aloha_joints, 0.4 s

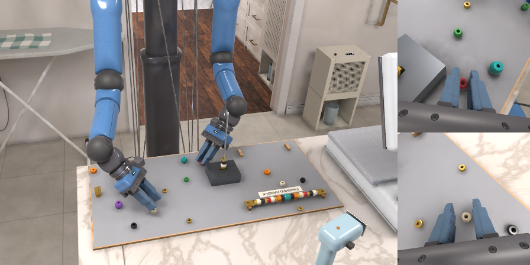R joints 10 19 70 43 -75 104, 621 -159 55, 35 61 -71, 87 -50 0, 30. L joints -7 -12 103 39 -65 118, 436 43 32, 35 -62 -70, -87 -50 0, 17. Torso joints 801. Base. Camera 1511 -282 921, -79 23 -57, 25 97 3
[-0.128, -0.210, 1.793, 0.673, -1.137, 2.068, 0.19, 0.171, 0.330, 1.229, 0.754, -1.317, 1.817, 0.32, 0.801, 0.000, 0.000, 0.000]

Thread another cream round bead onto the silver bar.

[-0.074, -0.216, 2.016, 0.627, -1.319, 2.191, 0.12, 0.171, 0.331, 1.227, 0.754, -1.317, 1.817, 0.32, 0.801, 0.000, 0.000, 0.000]
